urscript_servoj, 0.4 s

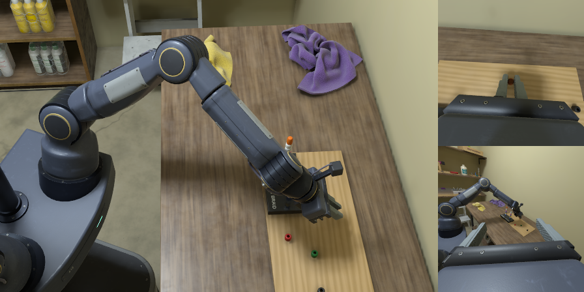R joints -75 -47 -60 88 11 78 100, 359 -315 394, 34 93 -14, 92 -29 27, 110. L joints 4 51 17 70 102 -44 70, 721 234 66, 60 25 -76, 38 -93 -1, 13. Torso joints 469. Base. Camera 691 -465 1176, -21 56 -80, 94 35 0
servoj([-1.3040, -0.8202, -1.0454, 1.5435, 0.1889, 1.3668, 1.7422]) # right
rq_move(0) # right
servoj([0.0777, 0.8976, 0.2909, 1.2303, 1.7820, -0.7712, 1.2236]) # left
rq_move(224) # left
set_torso([0.469])
set_base([0.000, 0.000, 0.0000])

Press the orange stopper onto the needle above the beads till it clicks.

servoj([0.1656, 0.6287, 0.3972, 1.4416, 1.8984, -0.7654, 1.0403]) # left
rq_move(234) # left
set_base([0.000, 0.000, -0.0005])
